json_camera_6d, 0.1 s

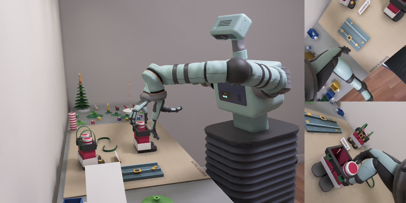R -61 106 1518, 6 98 17, -83 15 -54, 54, tips 13 6 104, 18 73 106, 3 72 105. L 71 87 1178, 73 61 30, 64 -77 1, 81, tips 12 31 89, 18 -110 89, 4 -111 91. Base. Camera 539, -3 -98 -20
{"right": {"position": [-0.061, 0.106, 1.518], "rotation": [0.561, 0.109, -0.820, -0.825, 0.150, -0.544], "gripper": 0.054, "thumb": [0.013, 0.006, 0.104], "index": [0.018, 0.073, 0.106], "middle": [0.003, 0.072, 0.105]}, "left": {"position": [0.071, 0.087, 1.178], "rotation": [-0.238, -0.187, 0.953, 0.636, -0.772, 0.008], "gripper": 0.081, "thumb": [0.012, 0.031, 0.089], "index": [0.018, -0.110, 0.089], "middle": [0.004, -0.111, 0.091]}, "base": [0.000, 0.000, 0.000]}

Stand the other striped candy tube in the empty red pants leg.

{"right": {"position": [-0.061, 0.087, 1.513], "rotation": [0.561, 0.109, -0.820, -0.825, 0.150, -0.544], "gripper": 0.054, "thumb": [0.013, 0.006, 0.104], "index": [0.018, 0.073, 0.105], "middle": [0.003, 0.072, 0.105]}, "left": {"position": [0.071, 0.087, 1.178], "rotation": [-0.238, -0.188, 0.953, 0.637, -0.771, 0.007], "gripper": 0.081, "thumb": [0.013, 0.031, 0.089], "index": [0.018, -0.110, 0.090], "middle": [0.004, -0.111, 0.091]}, "base": [0.000, 0.000, 0.000]}
